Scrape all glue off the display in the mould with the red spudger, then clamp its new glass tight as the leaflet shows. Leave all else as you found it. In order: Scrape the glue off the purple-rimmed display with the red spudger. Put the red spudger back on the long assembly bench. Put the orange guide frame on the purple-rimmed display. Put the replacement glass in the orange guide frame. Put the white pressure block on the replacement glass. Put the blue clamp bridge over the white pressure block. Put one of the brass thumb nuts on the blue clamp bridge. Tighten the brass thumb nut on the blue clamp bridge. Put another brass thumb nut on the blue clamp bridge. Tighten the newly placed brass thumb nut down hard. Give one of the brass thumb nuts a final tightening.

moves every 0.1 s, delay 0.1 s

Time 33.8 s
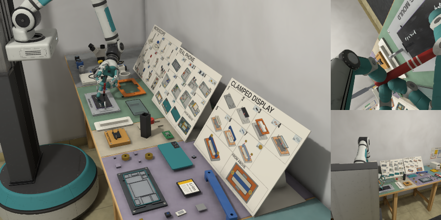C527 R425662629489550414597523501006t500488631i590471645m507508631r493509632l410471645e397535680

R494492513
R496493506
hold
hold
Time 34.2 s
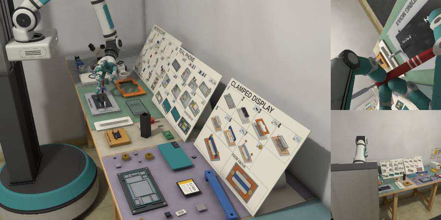C527 R423660635489549414597523501006t500488631i590471645m507508631r493508631l410471645e394533684

hold
R501500486
R503500472
R505501458500500499500
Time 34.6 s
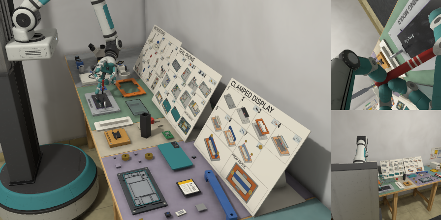C527 R423660631489549414597523501006t500488631i590471645m507508631r493508631l410471645e395533682

R506501448
R506501444
R505500446
R504500456
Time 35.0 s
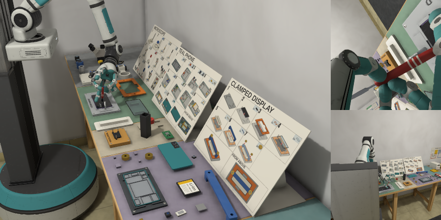C527 R426661608489550414597523501006t500488631i590471645m507508631r493508631l410471645e396535668

R503501470
R501503486
R498505500
R495503513
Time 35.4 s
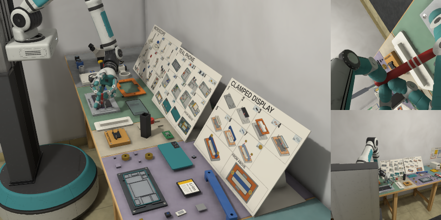C527 R428662597489550414597523501006t500488631i590471645m507508631r493508632l410471645e396536659

R491501523
R488500527
R488501528
R487501527
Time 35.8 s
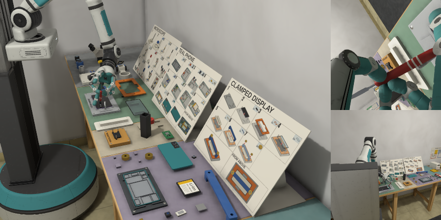C527 R424662607490550414597523501006t500488631i590471645m507508631r493509632l410471645e396535664

R486500527m498485488r505484485
R485500527
R485501527
R487501527
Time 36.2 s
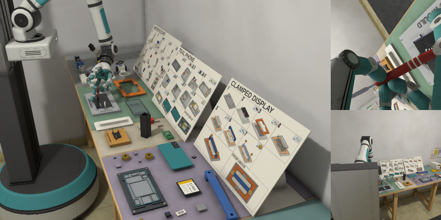C527 R419662618490550414597522501006t500488631i590471645m507508631r493508632l410471645e396534672

R489500525
R492496517
R496493506
R504495488
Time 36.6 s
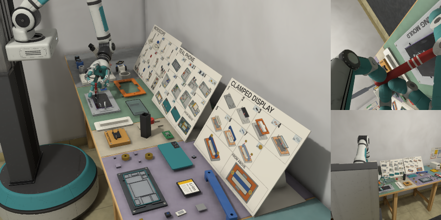C527 R415661627490550414597523501006t500488631i590471645m507508631r493508632l410471645e394532679

R511498471
R517500457
R520500450
R519500451
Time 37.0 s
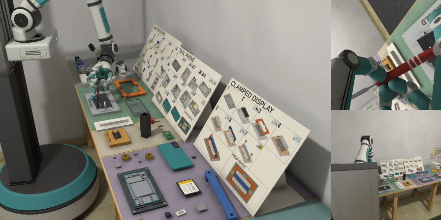C527 R421660613489549414597523501006t500488631i590471645m507508631r493508632l410471645e395533671

R516500458500500499500
R511502473
R505503489
R498503503
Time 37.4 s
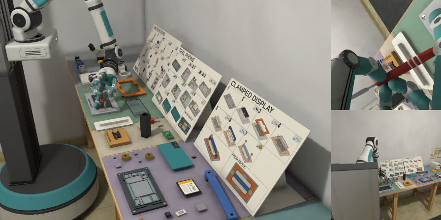C527 R428661597489550414597522500006t500488631i590471645m507508631r493508632l410471645e396536660

R495502512
R496502510
R497501504
hold
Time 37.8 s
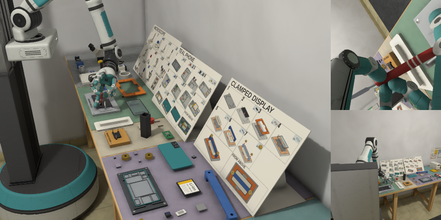C527 R427662600489550414598522501006t500488631i590471645m507508631r493509632l410471645e396536661

Rt500514490m497486489
R498500502
R495500512
R491500523
R488500527
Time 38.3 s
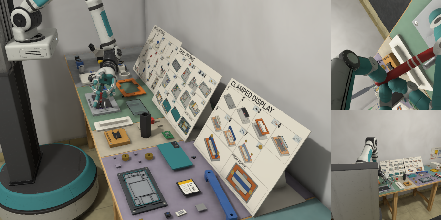C527 R426662602489550414598522501006t500488631i590471645m507508631r493509632l410471645e396536662

R487500527
R486500526
R486501526
R486501527
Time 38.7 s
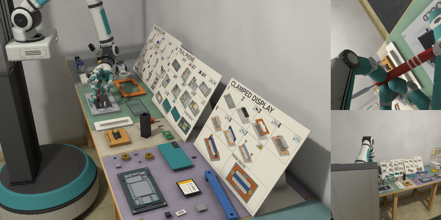C527 R421662614489550414598522501006t500488631i590471645m507508631r493509632l410471645e396534670

R488500527
R490498523
R492496517
R497495504
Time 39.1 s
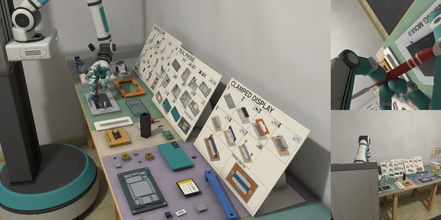C527 R416662625489550414598522501006t500488631i590471645m507508631r493509632l410471645e395533678

R504495489
R511497471r504483484
R517500457
R519501451
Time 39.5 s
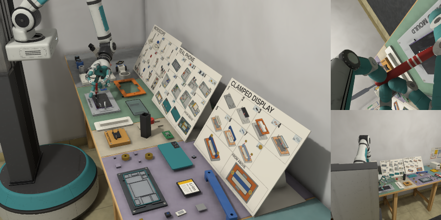C527 R418660621489550414598522501006t500488631i590471645m507508632r493509632l410471645e394532675

R519500451
R516500459
R512501471
R506502487
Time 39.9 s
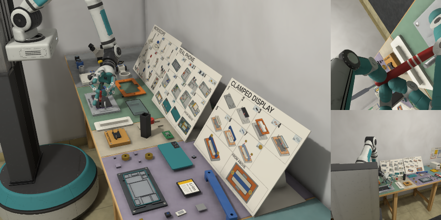C527 R426661601489550414597522500006t500488631i590471645m507508632r493509632l410471645e396535662

R499504500
R494503513
R491501522
R489501527
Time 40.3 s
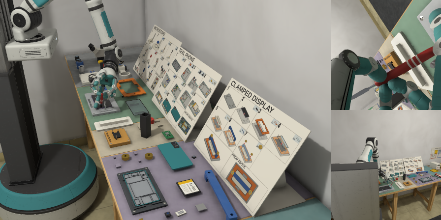C527 R427662599489550414598522501006t500488631i590471645m507508631r493509632l410471645e396536661

R488501528
R487501527
R486501526
R485501527
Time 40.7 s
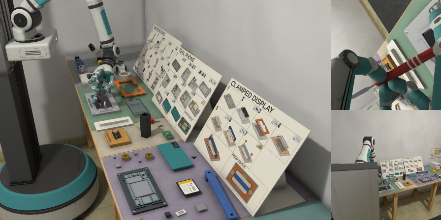C527 R422662611490550414598522501006t500488631i590471645m507508631r493509632l410471645e396535668

R486500527
R487500527
R488500526
R491496520
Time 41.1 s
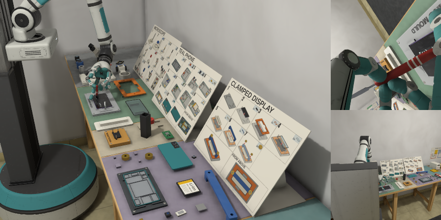C527 R417662623490550414598522501006t500488631i590471645m507508631r493508632l410471645e395533676

R494492513
R497493506
R498497501
hold
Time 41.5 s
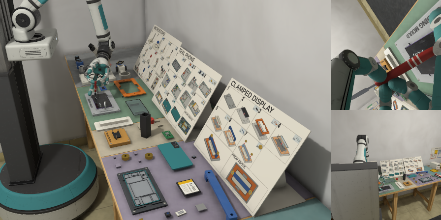C527 R414660629490550414598522501006t500488631i590471645m507508632r493508632l410471645e393531680

hold
R504500487
R510500472
R516500459501500500500
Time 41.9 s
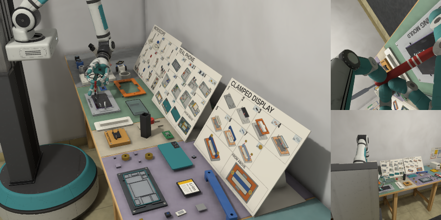C527 R415660627489549414598522501006t500488631i590471645m507508632r493508632l410471645e393531679

R520501451
R520501449
R518500453501500499500
R513501467
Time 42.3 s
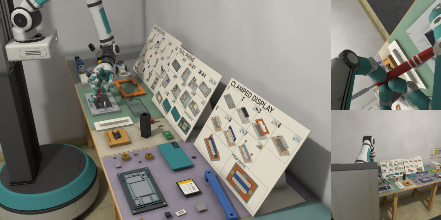C527 R423660607489550414597522500006t500488631i590471645m507508632r493508632l410471645e395534665

R508502481
R502503496
R497503507
R493502518
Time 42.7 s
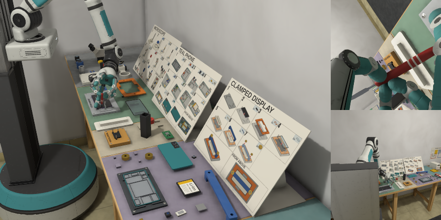C527 R428662597489551415598522500006t500488631i590471645m507508631r493508632l410471645e396536659

R490501525
R489500527
R488499526
R487499525
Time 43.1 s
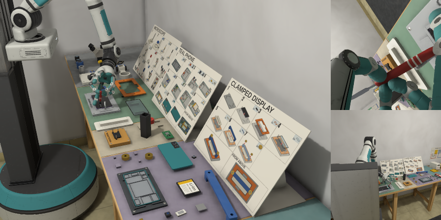C527 R424662607489551415598522501006t500488631i590471645m507508631r493508632l410471645e396535665

R486500525
R486500526
R488499526
R489499524
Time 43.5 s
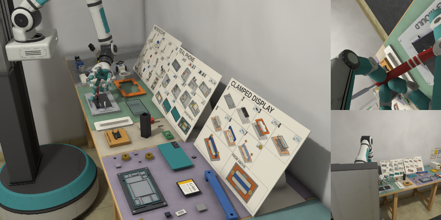C527 R418662619489551415598521501006t500488631i590471645m507508631r493508632l410471645e395533673

R491497520
R496495508
R502494494t500513491m496486489r504483483
R509497475
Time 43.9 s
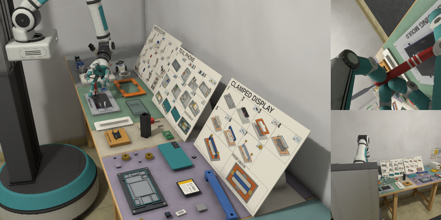C527 R415661627489551415598521501006t500488631i590471645m507508632r493508632l410471645e393531678

R516499460
R520500451
R520500449
R517500456
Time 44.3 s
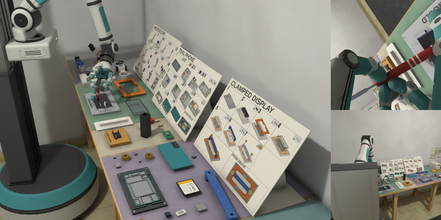C527 R421660612489551415598522500006t500488631i590471645m507508632r493508631l410471645e394532668

R513500467
R507503483
R501505497
R495503511
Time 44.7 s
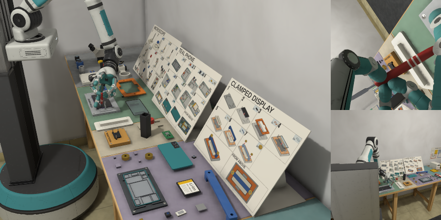C527 R428661597489551415598522500006t500488631i590471645m507508632r493508632l410471645e395536659

R491502522
R489502528
R488502529
R486502529
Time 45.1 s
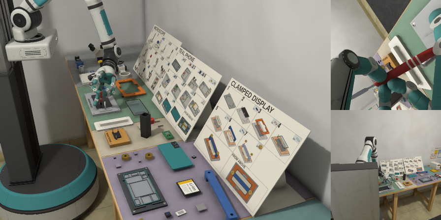C527 R425662604489551415598522501006t500488631i590471645m506508631r492508632l410471645e396535663

R485502528
R485502527
R485501528
R486501528
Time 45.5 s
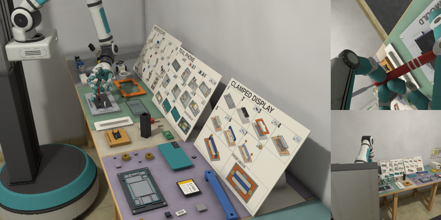C527 R420662616489551415598521501006t500488631i590471645m506508631r492508632l410471645e395533671

R487501527
R490497521
R494493515
R496495507
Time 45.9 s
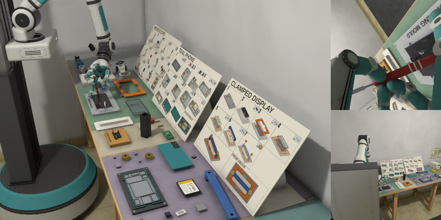C527 R415661627490551415598521501006t500487631i590471645m505509631r491507631l410471645e393531678

R498498502t500513492m499485488r507485484
hold
hold
R500499499501500502500
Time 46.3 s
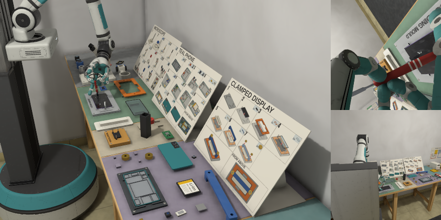C527 R414660629489551415598522501006t500488631i590471645m505509632r492507631l410471645e392530680

R502500498502499503500
R503500497502498503500
R502500497502498503500
R502500498503498503500
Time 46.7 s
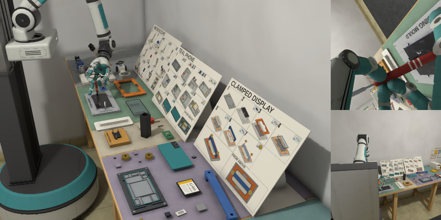C527 R415660628489552416597525502006t500487631i590471645m505509632r492507631l410471645e392530679

R503500498503498503500
R503500498502499503500m499484488r507485484
R503500498502499503500
R502500498502498503500
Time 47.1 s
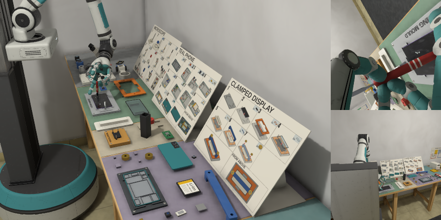C527 R417660628488555417595530506006t500487631i590471645m505509632r492507631l410471645e392529678

R502500495502498503500
R505500486
R508500474501500500500
R512501460
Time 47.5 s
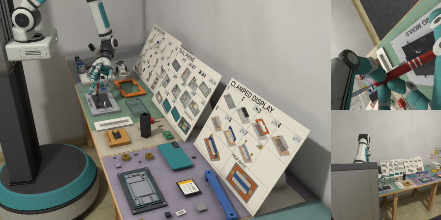C527 R419661625488556418594534509006t500487631i590471645m506509632r492508631l410471645e392529675

R514501452
R513500455
R510500465m499484487r507486484
R505503481
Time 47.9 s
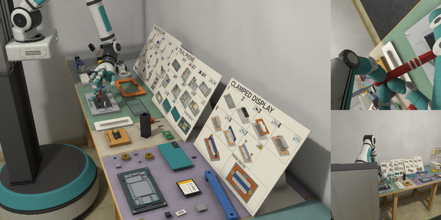C527 R425661606487557419594533509006t500487631i590471645m506509632r492508631l410471645e393532663

R501505495
R497503508
R493501517
R490500522
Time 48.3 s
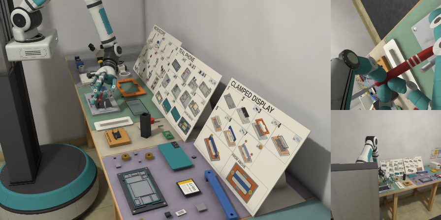C527 R426663603487557419594533509006t500487631i590471645m507508632r493508631l410471645e394534661

R488500525
R487499526
R486499525
R487499525
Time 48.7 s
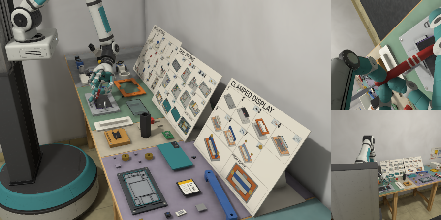C527 R421663613488557419594533509006t500487631i590471645m507508632r493508631l410471645e394532668

R489499525
R490498523
R492496518
R497495505
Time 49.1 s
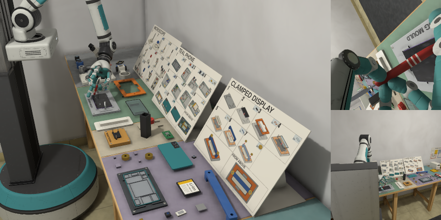C527 R416663625488557419594533509006t500487631i590471645m507508632r493508631l410471645e392530675

R503495491
R510497474
R516499460
R519500453
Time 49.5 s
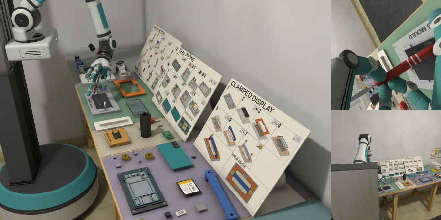C527 R417661621488557419594533509006t500487631i590471645m507508632r493508631l410471645e392529673

R518501454
R513501466
R508502481
R502503496
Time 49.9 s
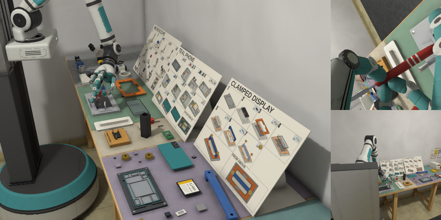C527 R425662603487557419594533509006t500487631i590471645m507508632r493508631l410471645e393532661

R497503506
R493502517
R490500524
R488499526m497484486r506485485
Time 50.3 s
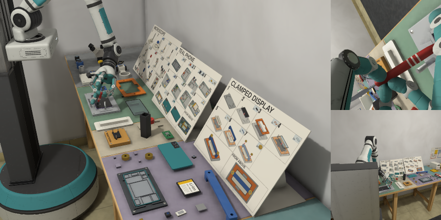C527 R425663605488557419594533509006t500487631i590471645m507508632r493508631l410471645e394533663

R486499525
R486499525
R487500525
R489500525
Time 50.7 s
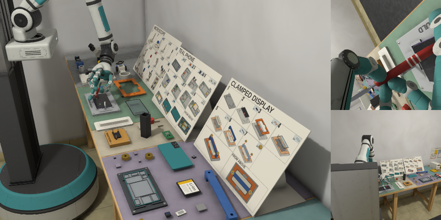C527 R419663617488557419594533509006t500487631i590471645m507508632r493508631l410471645e393531670

R490499524
R492494519
R494491512
R497493505
